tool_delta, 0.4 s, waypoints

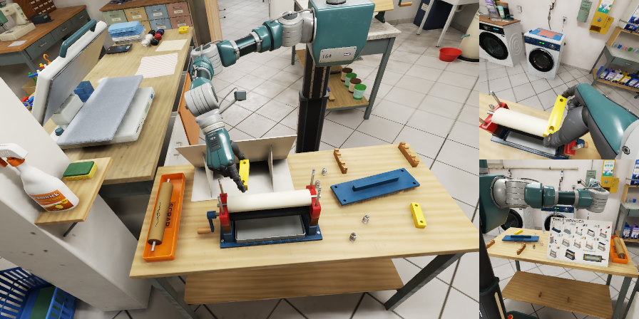R -40 500 444, 42 91 -2, -6 1 -100, 59, tips 15 -4 125, 15 96 126, 6 45 62, -10 42 56, -22 41 51. Base. Camera 1630, -7 71 70, 100 10 0

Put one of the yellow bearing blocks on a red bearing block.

R413510470505499489485t501530501i501469501m500499501r500500500l500500500 B500500500
